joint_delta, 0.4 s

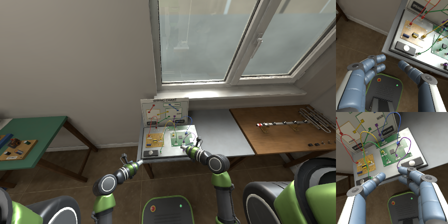R joints 4 -31 144 47 -70 91, 403 -155 1005, 61 5 -79, -22 -95 -23, 27, tips 0 -23 146, 12 22 146, -12 21 147. L joints 11 -39 141 49 -70 81, 352 177 950, 55 0 -84, 25 -95 17, 27, tips 0 22 145, 12 -22 147, -12 -22 146. Torso joints 664. Base. Camera 109 -6 1668, 67 -5 -74, -7 -100 0

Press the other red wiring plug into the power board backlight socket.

done
